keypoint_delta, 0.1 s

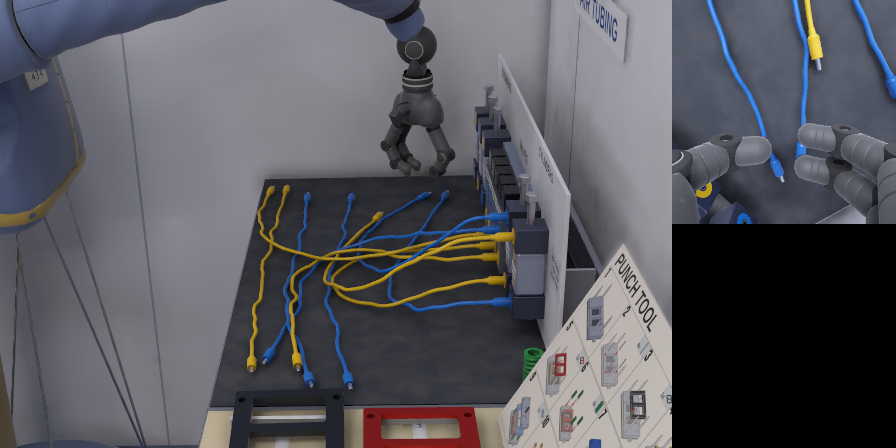R 146 740 1935, 2 100 2, -74 0 68, 21, tips 0 -22 158, 15 21 160, -15 21 160. Base. Camera 821, -1 40 92, 100 3 0

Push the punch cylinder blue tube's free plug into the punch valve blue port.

R497521526499500505505500499t500500499i500500500m500501500 B500500500
